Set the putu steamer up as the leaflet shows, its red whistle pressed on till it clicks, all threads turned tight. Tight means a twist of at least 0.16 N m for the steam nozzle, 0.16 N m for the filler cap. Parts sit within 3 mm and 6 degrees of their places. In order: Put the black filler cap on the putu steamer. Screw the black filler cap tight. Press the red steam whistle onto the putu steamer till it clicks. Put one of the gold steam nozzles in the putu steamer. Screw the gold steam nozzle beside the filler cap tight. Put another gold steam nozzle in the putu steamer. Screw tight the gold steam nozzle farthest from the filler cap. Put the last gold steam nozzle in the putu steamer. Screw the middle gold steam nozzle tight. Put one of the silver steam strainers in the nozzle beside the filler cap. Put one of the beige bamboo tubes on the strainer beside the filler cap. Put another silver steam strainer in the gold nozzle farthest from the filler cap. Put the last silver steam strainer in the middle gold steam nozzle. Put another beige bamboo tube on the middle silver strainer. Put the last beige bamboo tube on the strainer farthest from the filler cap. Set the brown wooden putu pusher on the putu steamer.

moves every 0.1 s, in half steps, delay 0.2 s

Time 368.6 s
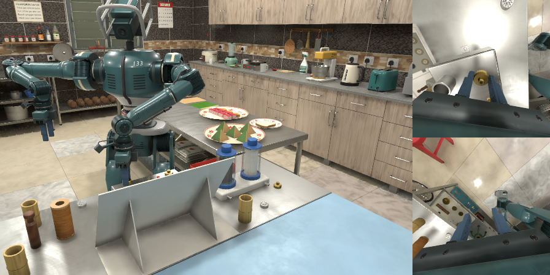C520 R335613558500600500495500600047e281547609 L433635497499600500492500600032e490549533

hold
hold
hold
L502506500500550500500
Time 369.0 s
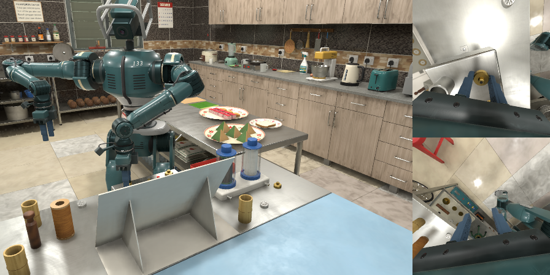C520 R335613558500600500495500600047e281547609 L433636497500600500492500600032e490549533

L502506500498600500500
L502506500498622498500
L502506500498622498500
L502506500500622500500
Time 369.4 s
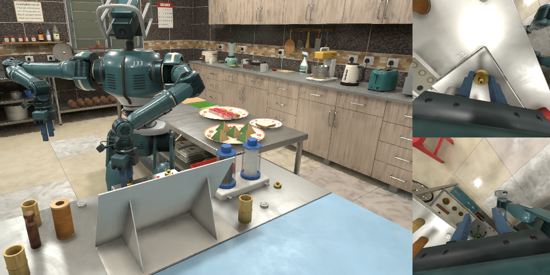C520 R335613558500600500495500600047e281547609 L433636497500600500547500588032e490551533

L502506500500622500500e500500500
L502506500498624500500
L502506500498624500500
L502506500500624500500
